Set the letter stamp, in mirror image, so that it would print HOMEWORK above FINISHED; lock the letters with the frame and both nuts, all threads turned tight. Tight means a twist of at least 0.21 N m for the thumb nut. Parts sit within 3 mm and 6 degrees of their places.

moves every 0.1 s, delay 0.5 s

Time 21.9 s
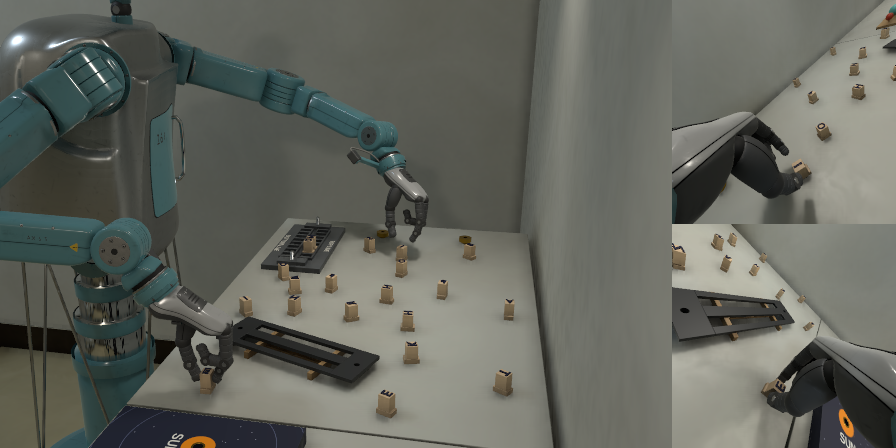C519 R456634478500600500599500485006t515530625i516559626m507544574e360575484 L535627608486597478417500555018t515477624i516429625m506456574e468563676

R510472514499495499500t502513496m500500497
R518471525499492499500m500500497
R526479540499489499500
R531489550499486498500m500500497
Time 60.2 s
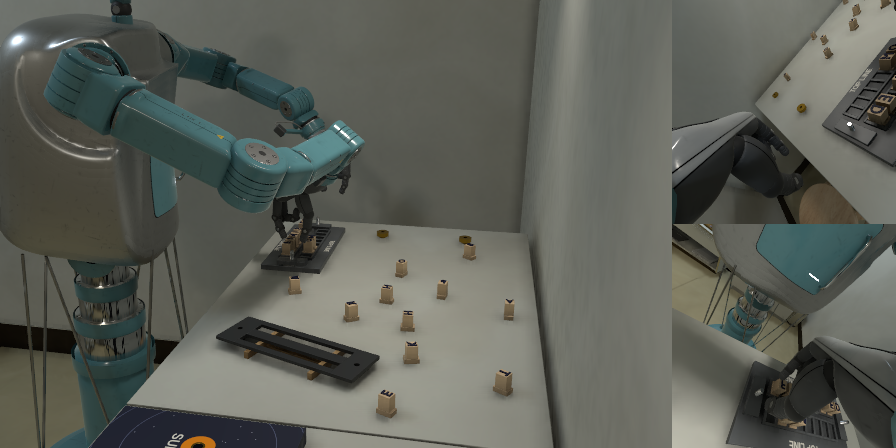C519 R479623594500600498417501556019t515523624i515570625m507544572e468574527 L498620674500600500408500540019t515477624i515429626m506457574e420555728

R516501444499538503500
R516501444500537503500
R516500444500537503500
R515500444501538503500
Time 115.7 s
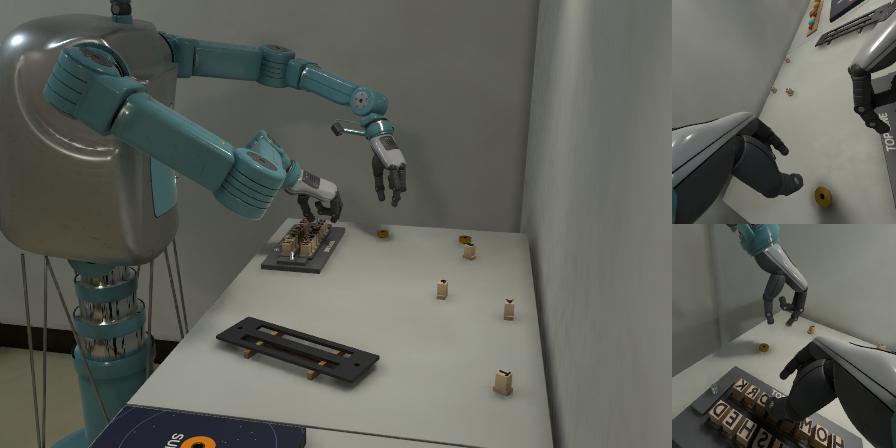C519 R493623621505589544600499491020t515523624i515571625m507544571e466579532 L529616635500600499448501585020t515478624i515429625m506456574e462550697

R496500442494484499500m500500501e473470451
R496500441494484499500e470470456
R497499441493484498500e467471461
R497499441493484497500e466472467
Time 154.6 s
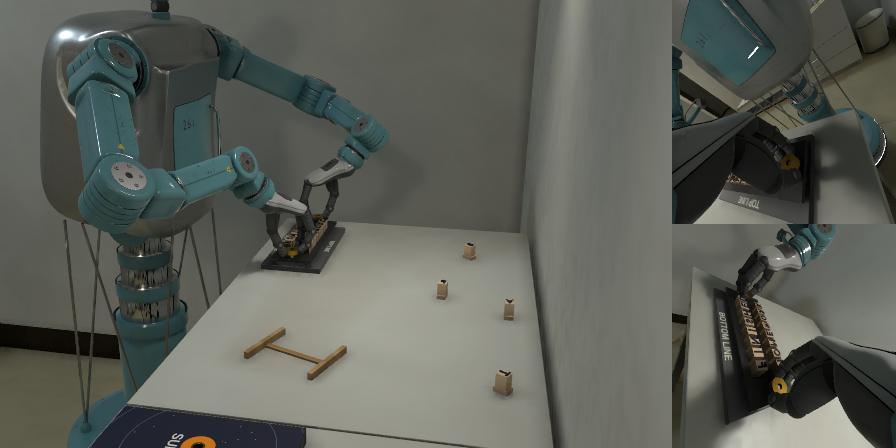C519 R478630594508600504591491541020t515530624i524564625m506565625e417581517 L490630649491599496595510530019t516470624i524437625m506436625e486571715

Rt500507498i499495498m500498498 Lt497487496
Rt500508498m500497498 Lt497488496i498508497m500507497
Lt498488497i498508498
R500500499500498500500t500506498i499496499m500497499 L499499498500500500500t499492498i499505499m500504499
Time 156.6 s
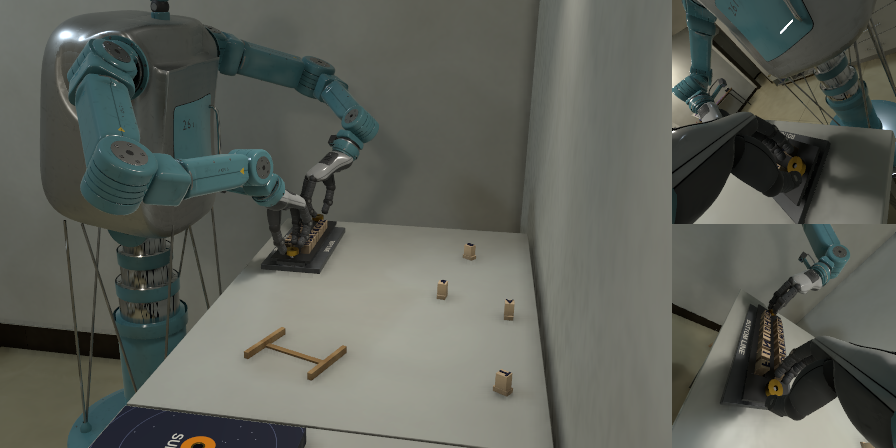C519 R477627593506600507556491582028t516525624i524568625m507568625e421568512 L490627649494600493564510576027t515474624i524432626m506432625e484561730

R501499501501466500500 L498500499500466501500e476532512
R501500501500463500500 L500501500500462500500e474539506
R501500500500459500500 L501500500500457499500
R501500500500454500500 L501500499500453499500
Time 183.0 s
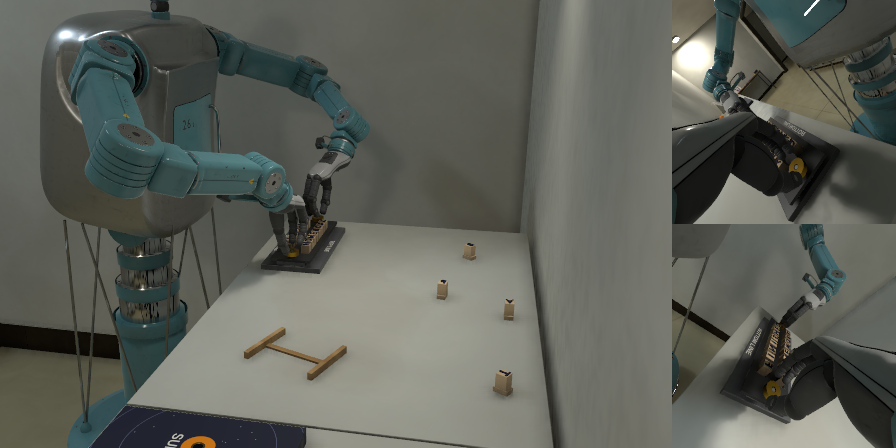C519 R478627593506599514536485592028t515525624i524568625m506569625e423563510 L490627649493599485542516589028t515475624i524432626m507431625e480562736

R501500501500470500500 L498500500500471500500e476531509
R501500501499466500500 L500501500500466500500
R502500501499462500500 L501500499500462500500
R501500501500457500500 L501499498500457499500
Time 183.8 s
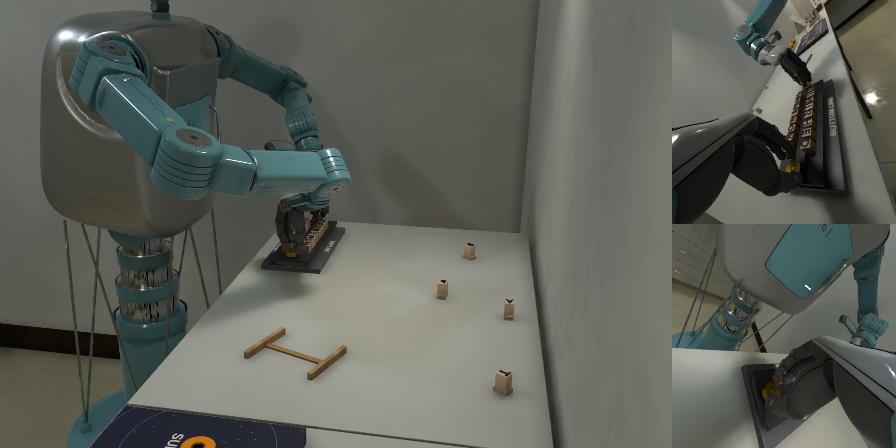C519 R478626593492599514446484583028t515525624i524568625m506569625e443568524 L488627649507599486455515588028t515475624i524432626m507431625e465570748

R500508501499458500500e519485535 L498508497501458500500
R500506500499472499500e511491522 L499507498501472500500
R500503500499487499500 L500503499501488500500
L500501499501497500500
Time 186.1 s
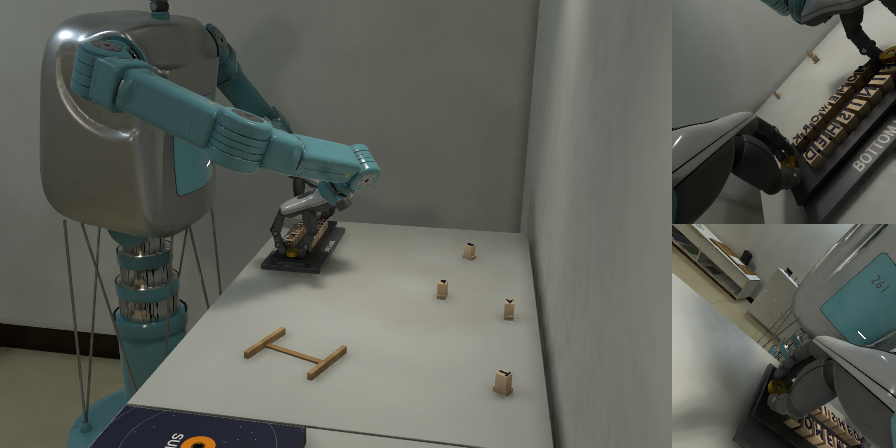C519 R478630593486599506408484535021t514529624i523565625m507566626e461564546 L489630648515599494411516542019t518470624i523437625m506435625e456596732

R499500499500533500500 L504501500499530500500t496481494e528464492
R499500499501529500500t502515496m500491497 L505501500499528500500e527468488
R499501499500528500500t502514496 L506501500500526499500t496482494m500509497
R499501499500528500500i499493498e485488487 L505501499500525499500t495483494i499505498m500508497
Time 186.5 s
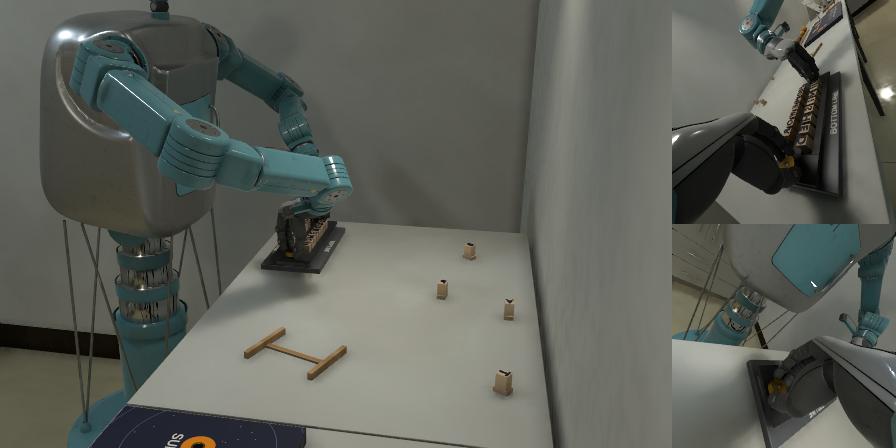C519 R478630593493599515456484588019t514531624i524565625m506565625e446564525 L488630649507599486457516589017t518469623i524439624m506435624e462575747

R500501499500527500500t502513496 L505501498500525499500t494484495i499505499m500507498e513501485
R499501499500525500500 L505501498500524500500t494485495e512504483
R499501500500524500500t502512497i498493498m500492497e486503494 L505500497500523500500m500508497e511505482
R499501501501523500500e478519496 L505500497499523499500t494486495e511506481
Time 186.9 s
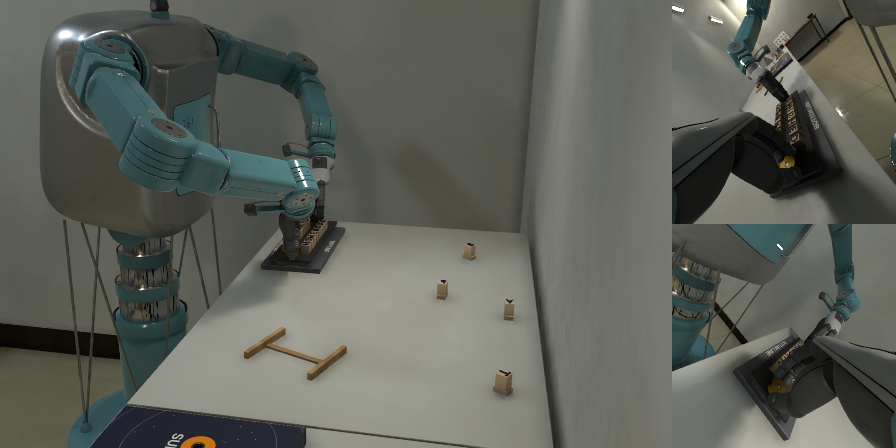C519 R478630593500599516501484599019t515531624i524565625m506565625e434562516 L488630649499599484498516599017t518469624i524438624m506435624e473561745

R499501501500525500500 L504500496499524499500i499505499
R499501500499529500500 L504500496499527499500t494487496i499504499m500507498
R499501500500533500500t503512497i499494499 L505500496499531500500t494486496
R499502500500537500500 L504500495500534500500
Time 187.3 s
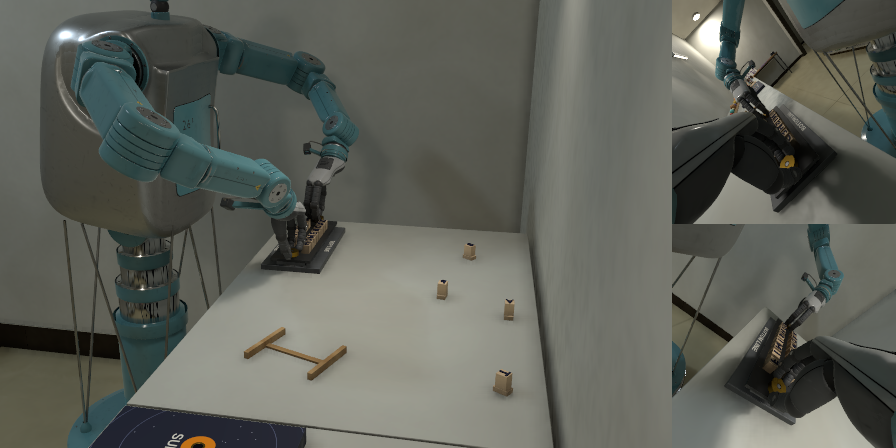C519 R478630593506599514538484591019t515531624i525565625m506565625e429557511 L489630649494599485533516593018t517469624i524437625m506434625e478560740

R500502501500544500500i499494498 L503501494500541499500e519501452
R500501501500552499500t502511497e494559540 L503501494500548499500e519498442
R501501501500556499500t502510497i499495498m500493497 L502501493500551500500t493487496e515498438
R501501500500556500500 L501501493499551500500e509498440
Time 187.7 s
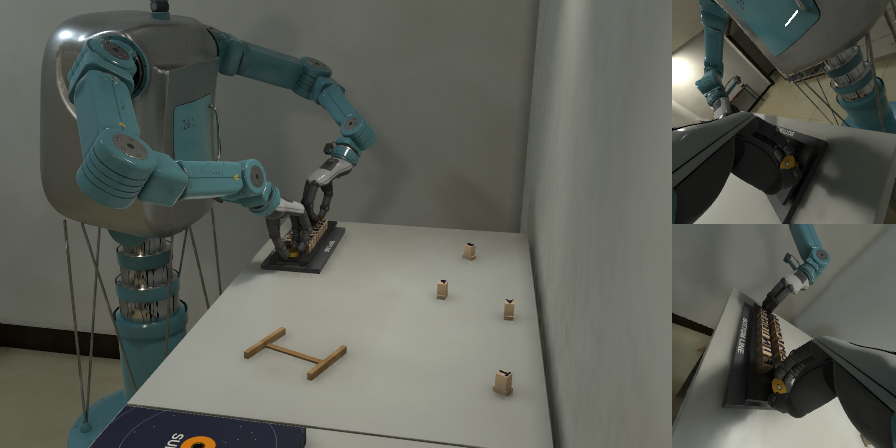C519 R477630593511599511570484570020t514530624i524564625m506565625e420567511 L489630650489599488565517574018t517470624i524438625m506435625e483563732

R501501500499548500500t503512497 L500501493499545500500t492489496e504497450
R500501500499538500500t503514497i499495499 L499501494500535500500e501497463
R500501500499522500500t503515496m499494498 L499501494500520500500t492490497
Ri498494499
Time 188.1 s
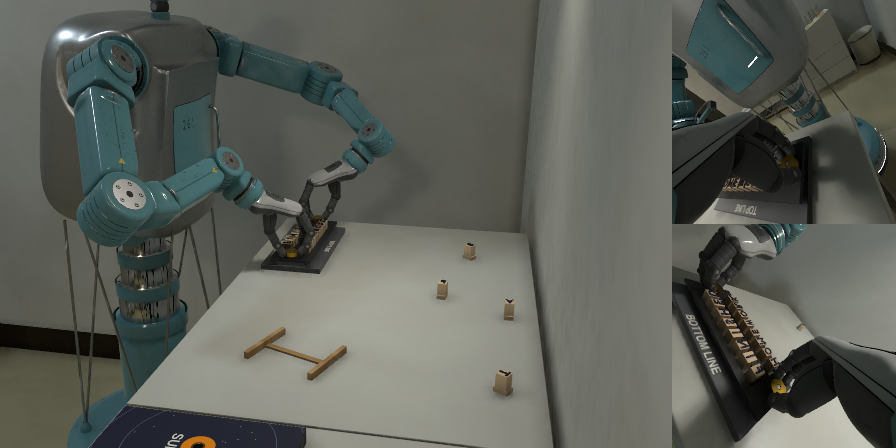C519 R477630594516599502598484510020t515530624i524564625m506565625e415586520 L490630650484599497596517523018t517469624i524437625m506434625e490563714

Rt502514496i498494498
hold
Rt501509498i499496499m500496499 Lt494492498i499504499m500506498
R500500499500497501500t500503500i500499500m500499500 L498499496499498500500t498497499i500501499m500502499
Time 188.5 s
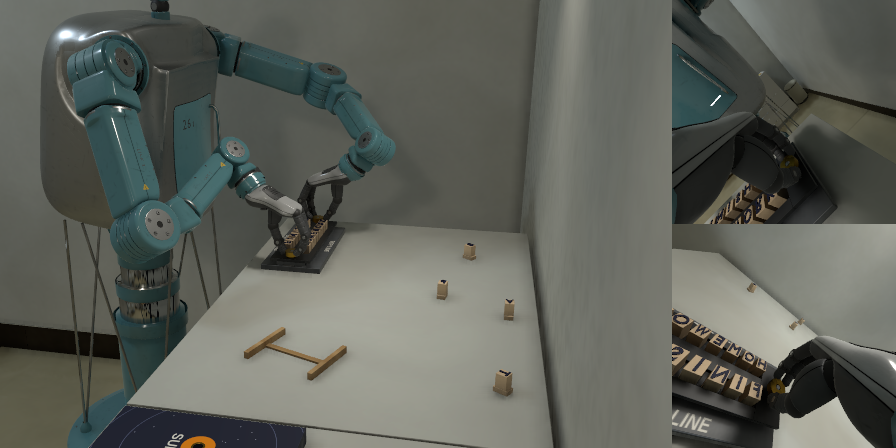C519 R478630594514599493585484450020t515529624i524564625m507564625e418604544 L490630649485599506593517467018t517469623i525437625m506434626e493562694

R500498498500493501500t500499500i500501500m500501500 L498497496499492499500t500501500i500499500m500499500
R501493498501484503500t500499500i500501500m500501500 L497496497498478495500t500501500i500499500m500499500
R501490498502474504500t499499500i500502500m500502500 L497495498498466492500t499501500i500499500m500498500
R501495499502468505500t500499499i500503500m500503500 L498499500499464493500t499501500i500499500e497496543
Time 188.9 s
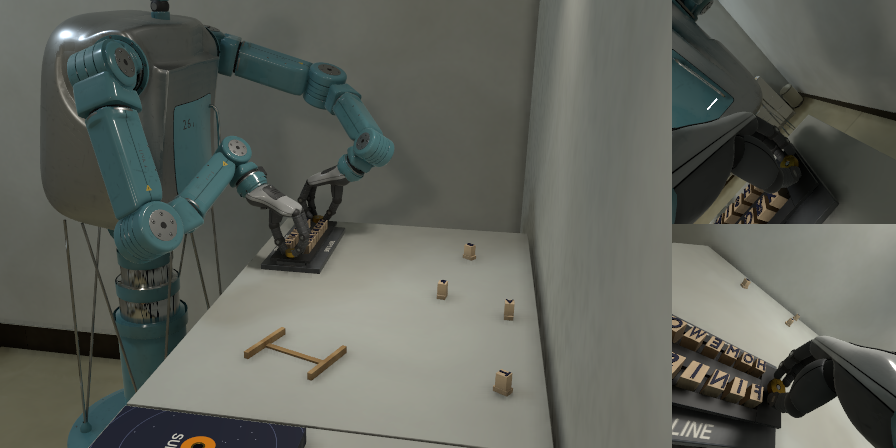C519 R478630594514599492584484448020t515530624i524564625m506564625e419605547 L490630649485599507592517465018t517468624i525437625m506433626e493562692

R501502500501466506500t500498499i500502500 L498503501500469494500
R502506500501469506500 L499503500500481496500t500500499
R501506500501476505500
R500503500501486502500m501501500 L500501500
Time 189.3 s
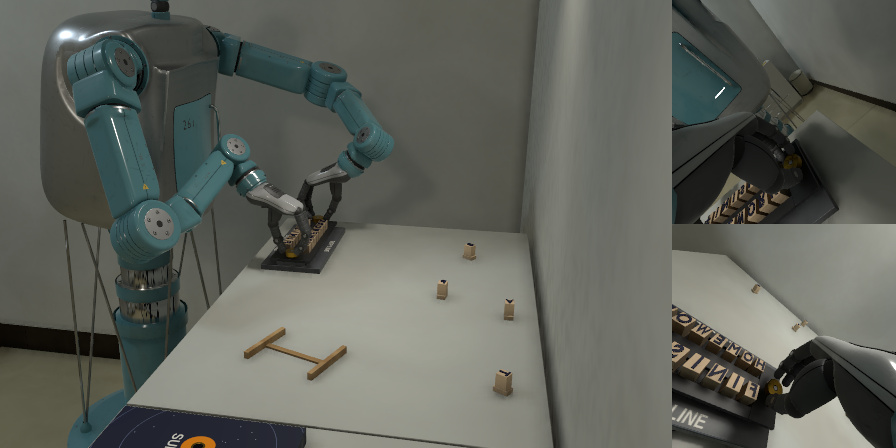C519 R478628593512599495592487462023t516527625i524565625m506565625e419603543 L490629648489599502598511486023t518471624i525434625m506433626e493562698

R500501499i500501500
hold
L500501499t501499500
Rt500501500i500498500m500498500 Lt498503501i499503500m500503500
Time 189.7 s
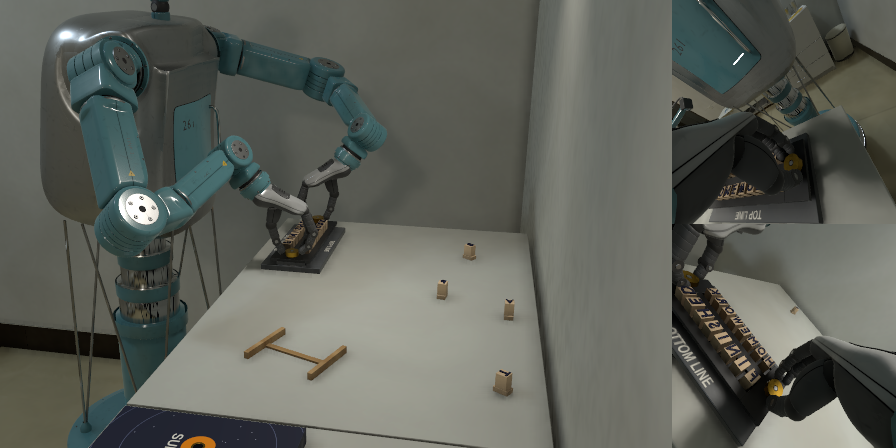C519 R478629593505600500600495506027t515525624i524568625m506567625e417594528 L489630648497600499597503523025t517473624i525433625m507431625e491561712

R500501501t500503500i500496500m500495500 L500502499i499505500m500505500
R501502501500500501500 Lm500505500
Rt500503500i500496500m500495500 L500503500i499500500m500505500
R500502500t500499500i500501500m499500500 Lt500494499i499503499m499502499
R500502500t501511497i499496499m499496498 Lt501481495i498509497m499506497
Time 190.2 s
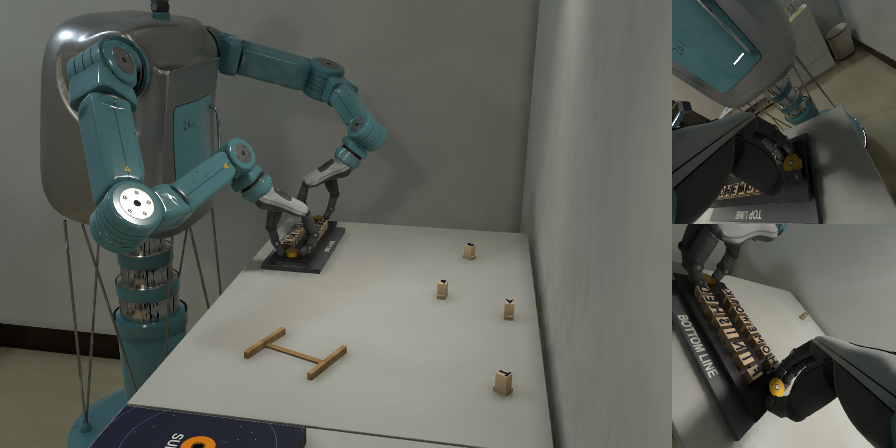C519 R478630593504600501599496515028t515525624i524569625m507568625e417591525 L489630648496600499597504523025t517473624i525433625m507431625e491561712

Rt502523493i498490497m499491496 L501502499t503471490i498515495m499511494
Rt503530488i498485495m500487494 Lt503470488i498516494m499513494
R500500500500501500500t503529489 L500501499500501500500t503471489i497517494
R501500500500507500500t503529489i498485495m500487495 L500501499500506500500
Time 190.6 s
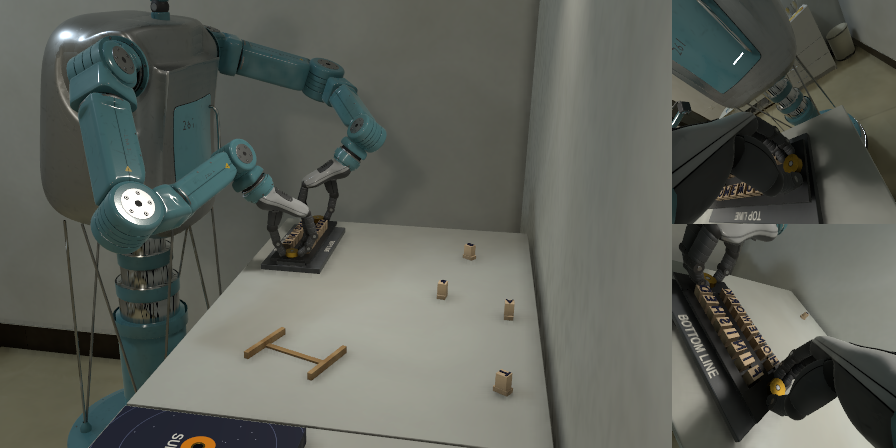C519 R478630594503600501599497514022t515527624i524565625m507564625e417591525 L489630648496600499597504523024t515475624i524436626m507437625e491561712

R501500500500513500500e504508511 L500501499500513500500m499512495
R501500500500520500500 L500501499500521500500t503473490m499511496
R501500500500525500500t504527490i498487496m499488495 L500501499501525500500t502474491i498516495m500509497
R500500500500524500500t505526490i498488496m499489495 L500501499501524499500t501475491
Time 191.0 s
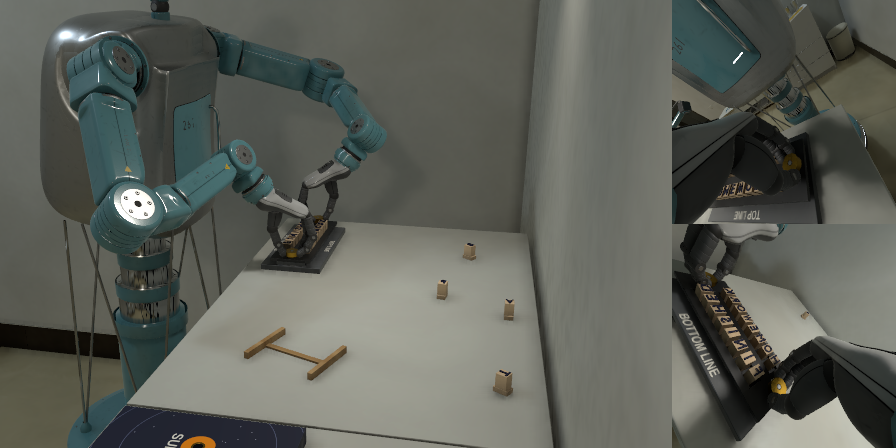C519 R478631593503600500599497514018t515530623i524564625m506562624e417591525 L489630648496600499597504522018t515471624i525437625m507439624e491561712

R500500500499519500500t505524491i498489496m499490495 L500501500500519500500t500476492i499515495m500507497e503496483
R501500500499511500500t505523492m499490496 L501501500500512500500t499478493
Rt505522492m499491496 Lt499479493i498515495m500506497
Ri498490497m500491496 Lt498481493i497514495
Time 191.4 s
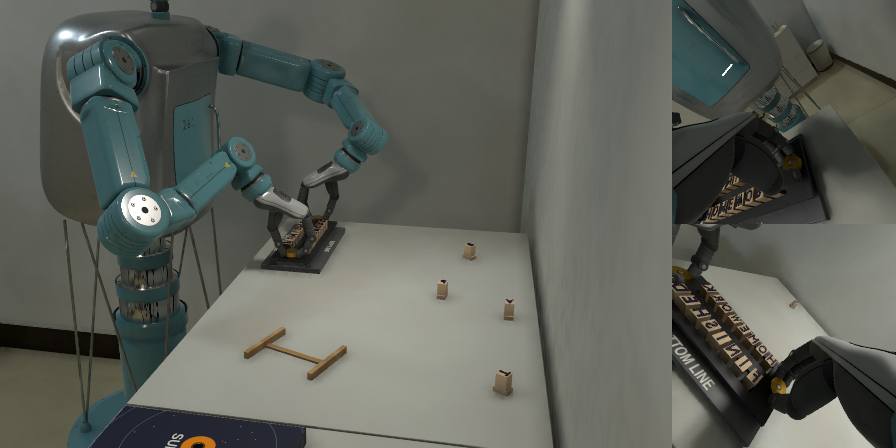C519 R478631594503600500600497492018t514529624i524563625m507562625e418595530 L489630648496600500600504501018t516471624i523436625m506440624e492561707

Lt497482494
R501500500500501500500 L500501500500501500500i497514496
R501500500500506500500 L500501500500506500500
R501500500500511500500 L500501500500512500500
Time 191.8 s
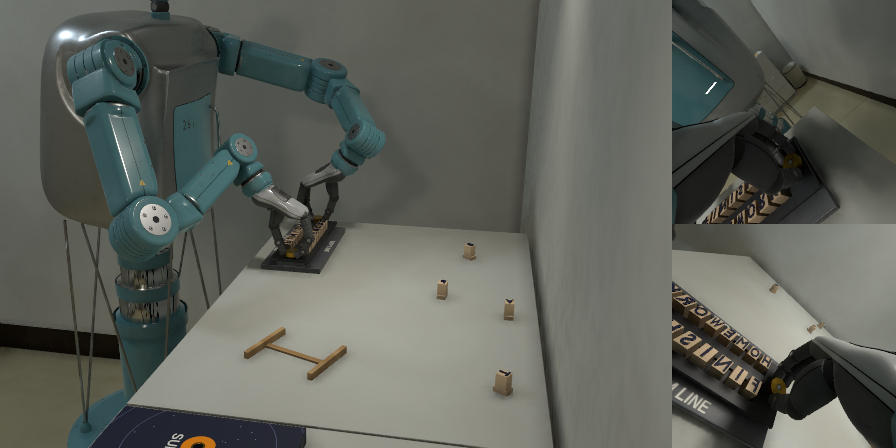C519 R478631594503600499595497470018t514529624i524563625m506562625e420600538 L489630648496600501598504478017t518471624i525436626m506440624e493560700

R501500500500517500500 L500501500500518500500
R501500500500521500500 L501501500500521500500
R502500501500519499500e500513527 L501501500500520500500
R502500501500515499500e478524544 L501501501500517500500t495482494i498514495m500505498
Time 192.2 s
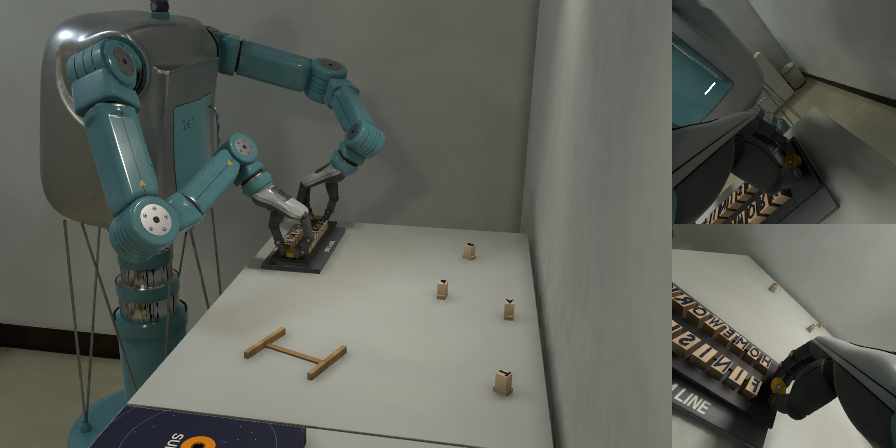C519 R478631594502600499595497468018t514529624i524563625m506562625e420601539 L489630648496600501597504477018t517471624i524436626m506440624e493560700

R501500499500510500500t507523492e474521539 L501501501500510499500
hold
Lt493481494i497515495m501506498
Lt493480493
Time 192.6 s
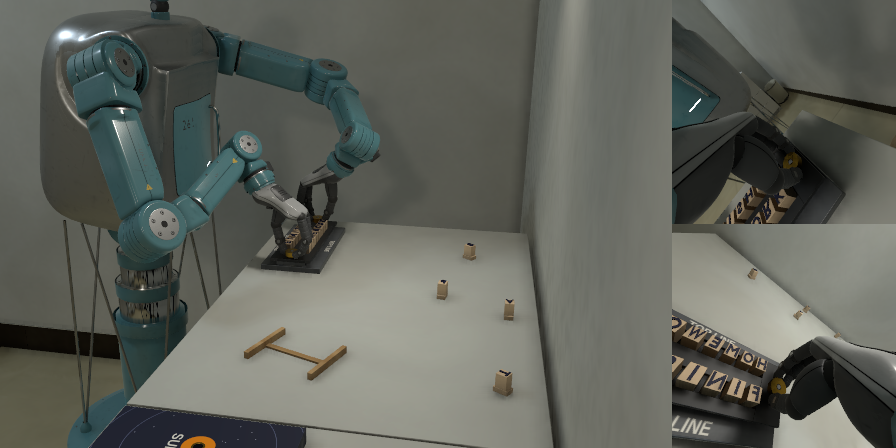C519 R478631594502600498584497445018t513529624i524563625m507562625e421604546 L489630648496600502588504453018t518471624i524436626m506440624e493560696

Rt507517495i499493498m499493497 Lt495485495i498511496m501505498
Rt502506499i499498499m500498499e497502504 Lt498495499i500504499m500502499
R501499499t500499500i500501500m500501500 L501500500t501501500i501500500m499500500
R501498500500498500500t500499500i500501500e495502504 L501499500500498500500t500501500i500499500m499499500
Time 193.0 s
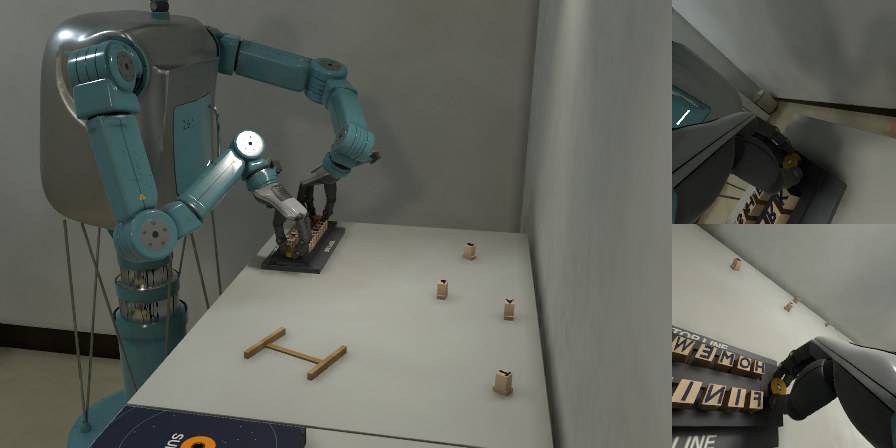C519 R478631594502600498577497436018t513529623i524563625m507562625e414611559 L489630648497600502583503444017t519471624i525436626m505440624e494559693

R501497500500493500500t500499500i500502500m500502500e493501500 L501497500500493500500t500502500i500498500m500498500
R500492500500482500500t500499499i500503500m500503500 L501492501500481500500t499502500i500498500m500497500
R500489500500472500500t500499499m500503500 L500489501500469500500t500503500i500498500e501496523
R500495500500465500500m500503500 L500495500500462501500t499501500i500498500m500497500e499499529
R500503500500463500500t501499500i500502500 L500503500500460501500t498501500i499499499m501497500e496504531
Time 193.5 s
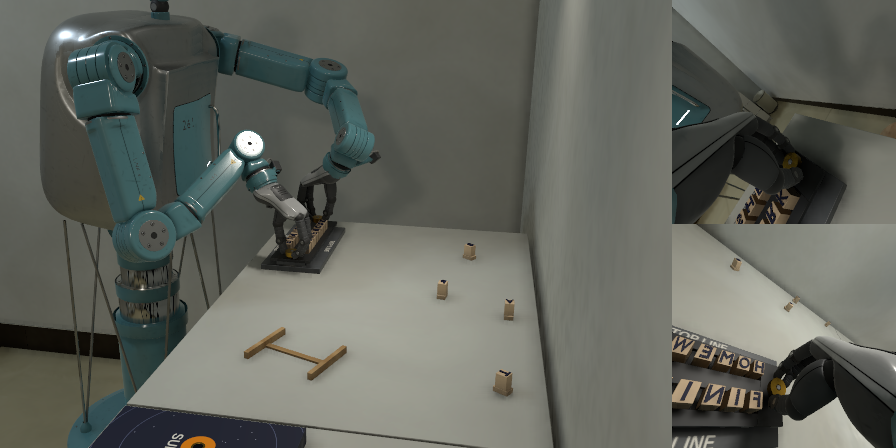C519 R478630593502600498577497436021t513528624i524563625m507563625e413612560 L489630648497600502582503444019t519471624i525435626m505439624e494559693

R499507500501467500500t502500501m500502500 L500507500500464500500t497500500m501497500
R499507500501474500500 L500507500500472500500i499500500m501498501
R500505500501485500500t502500501m500501501 L500504500500484500500
Lt499500500
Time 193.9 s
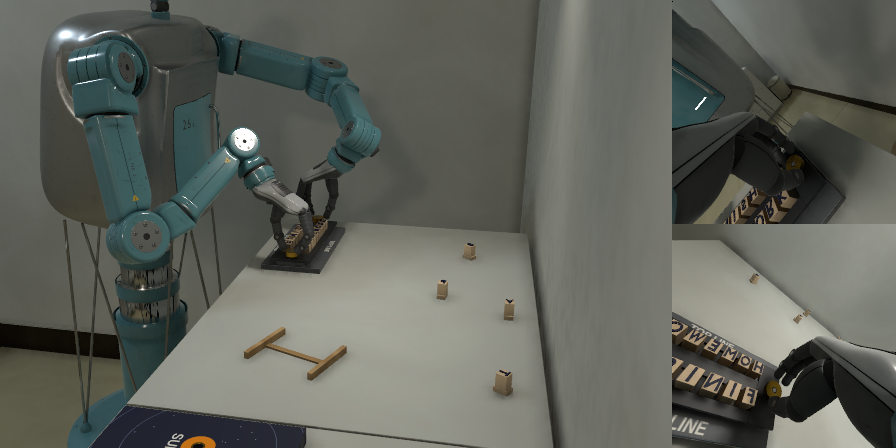C519 R478627593502600498590497457025t512526623i524566625m507565625e411610554 L489628648497600501594503467024t519474624i525432626m505436624e494558699

R500501499500500500500 L500501499m500499500
hold
R500500500 Lm500498500
Rt500503500i500499500m500496499 Lt500498501i500504500m500501501
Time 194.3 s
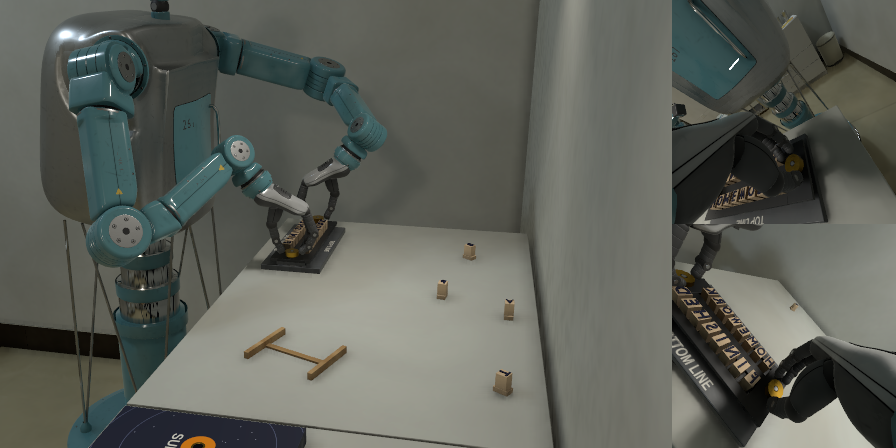C519 R478629594503600500600497503028t514525624i524568625m507568625e408604539 L489630648497600500598503519027t516474624i524431625m506433625e492560711

R500501500t500505500i500497500m500494499 Lt500496501i500506500m500504501
Rm500494500 L500502499t500496500i500506499
R499502500t500499500i500496500m500496500 L500503499499501500500t500500499i500505500m500505500
R500502500i500496500m500501500 L500503500t500492498i499504499m499502499
Rm500501500 L500503500t501480494i498508497m499506497
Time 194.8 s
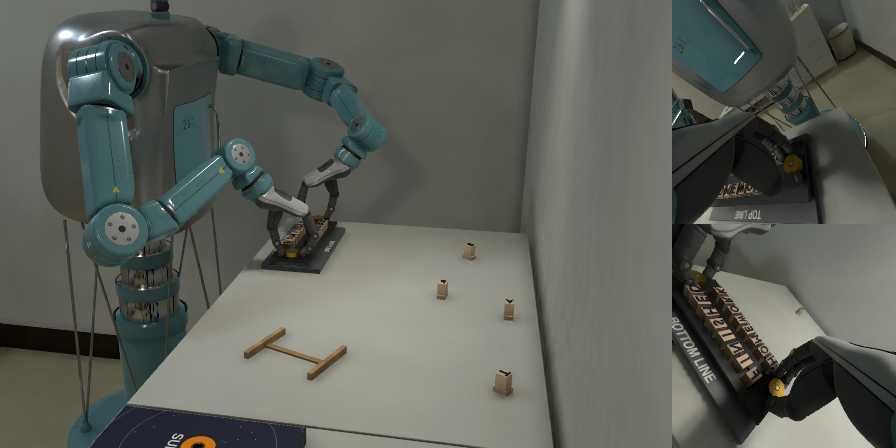C519 R478630593503600500600497507028t515525624i524568625m507568626e407603537 L489630648496600500597504524027t515475624i524431626m507433625e491561712

Rt501508499i499499500m500496499 Lt502471490i498513495m499510495
Rt502519495i499495498m499491497 Lt503470489i498514495m499511495
Rt502517496
R500500500500505500500t502517495i499493498m499492497 L499502499500505499500i497514495
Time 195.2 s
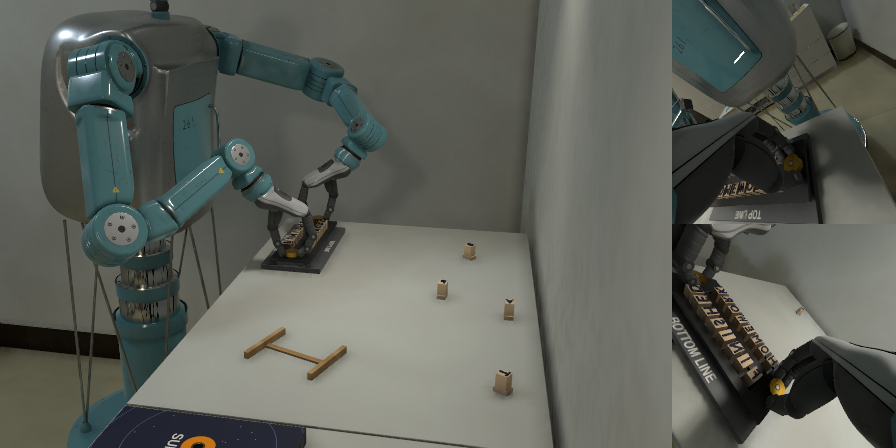C519 R478630593503600500600497507023t515527625i524565625m507563626e407603537 L489630648496600499597504523022t516474625i524436626m507436626e491561712

R500500500500511500500t502519494i499492497m500491496 L499502499500511499500t502472490
R500500500500516500500t503521493i498491497m500490495 L499502499501517500500t502473490m500510496
R500500500500519500500t504523492i498490497m500488495 L500502499501520500500t501474491i498513496m500509497
R500500500500518500500t506525491i498489497m499487494 L500502499500519500500t499475491m500508497
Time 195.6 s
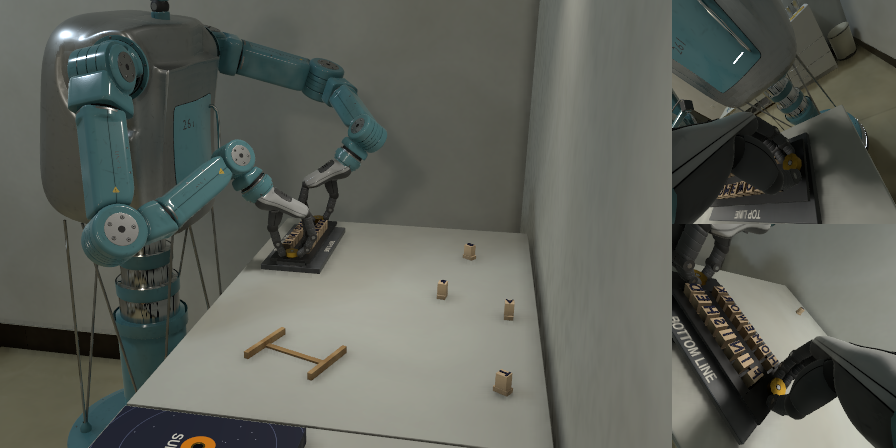C519 R478630594503600500600497507020t515528624i524564625m507562625e407603537 L489630648496600499597504523018t516471624i524437625m506438624e491561712

R500500499500514500500t507526491m499486494 L500502500500516500500t497475491e503497486
R501500499500508500500t508525491i498489496 L499502500500510500500t496477492m500507497
Rt508524491i498490496 Lt495477492m500506497
Rt508523492i498491497m498487495 Lt495478493
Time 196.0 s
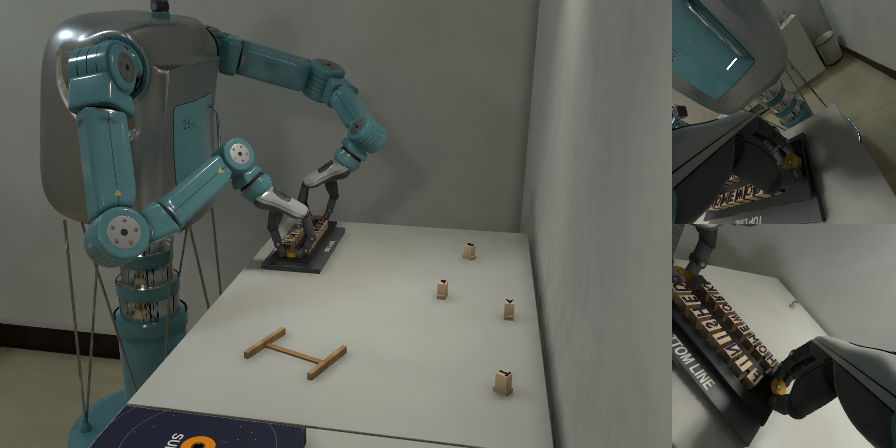C519 R478631594503600500600497493019t512529624i524563624m507563625e407606542 L489630648496600499599504510018t518471624i523437625m506438624e492561709

Rt508522493m498488495 L500501501t499479493i499513496m500504498
R500500500500502500500t509522493i498492497 L500501501500502500500t501480494
R500500499500505500500 L500501501500505500500
R500500499500509500500e503502507 L500501501500509500500
